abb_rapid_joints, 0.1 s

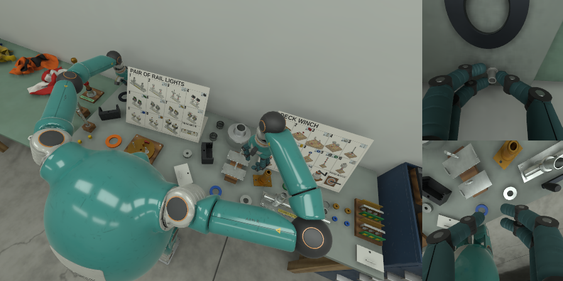R joints 139 113 -106 125 -67 98 -26, 309 -382 261, 1 0 -100, -43 -90 -1, 22, tips 0 -20 145, 12 19 146, -12 19 146. L joints 88 57 -90 41 -73 62 91, 657 436 24, 23 0 -97, 0 100 0, 10, tips 0 13 146, 12 -17 146, -12 -12 147. Torso joints 467. Base. Camera -123 -318 954, 54 14 -83, 36 -93 9
T_ROB_R: MoveAbsJ [138.5,112.9,-105.6,125.4,-66.9,98.3,-25.7], vmax, fine, tool0;
T_ROB_R: g_MoveTo 21.9;
T_ROB_R: Set_thumb [0.0,-20.2,145.3];
T_ROB_R: Set_index [11.5,19.1,146.1];
T_ROB_R: Set_middle [-11.5,18.6,146.2];
T_ROB_L: MoveAbsJ [87.6,56.7,-89.9,41.5,-73.3,61.7,91.4], vmax, fine, tool0;
T_ROB_L: g_MoveTo 10.3;
T_ROB_L: Set_thumb [0.0,12.9,145.7];
T_ROB_L: Set_index [11.5,-17.1,146.3];
T_ROB_L: Set_middle [-11.5,-11.7,146.6];
Set_torso [466.9];
Set_base [0.0,0.0,0.0];

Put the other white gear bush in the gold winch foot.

T_ROB_R: g_MoveTo 21.8;
T_ROB_R: Set_thumb [0.0,-20.3,145.3];
T_ROB_R: Set_index [11.5,19.0,146.2];
T_ROB_R: Set_middle [-11.5,18.2,146.1];
T_ROB_L: MoveAbsJ [88.1,57.1,-90.0,42.0,-73.4,62.1,91.6], vmax, fine, tool0;
T_ROB_L: g_MoveTo 6.4;
T_ROB_L: Set_thumb [0.0,10.8,145.5];
T_ROB_L: Set_index [11.5,-16.6,146.4];
T_ROB_L: Set_middle [-11.5,-9.9,145.6];
Set_base [-0.2,0.0,0.0];
